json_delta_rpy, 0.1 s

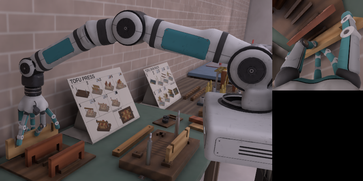R 773 -106 100, 0 0 -100, 96 -30 0, 9, tips 0 -12 145, 92 -30 144, 7 11 145, -6 11 145, -91 -30 144. Base. Camera 216 804 563, 18 -95 -26, -98 -21 7

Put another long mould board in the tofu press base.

{"arm": {"position": {"x": -9.8, "y": -3.9, "z": 16.6}, "index": {"index_x": -0.9, "index_y": -0.3, "index_z": 0.0}}}
